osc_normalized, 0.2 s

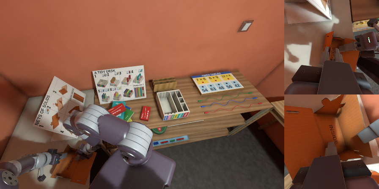R 446 -46 19, 52 54 -66, 75 7 65, 0. L 500 -20 98, 5 -37 -93, -96 -27 5, 21. Base. Camera -26 -68 952, 27 -55 -79, -90 -44 0

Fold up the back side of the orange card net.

[0.000, 0.000, 0.000, 0.000, 0.000, 0.000, 1.00, -0.028, -0.011, -0.007, 0.000, 0.000, 0.000, 0.56, 0.000, 0.000, 0.000]
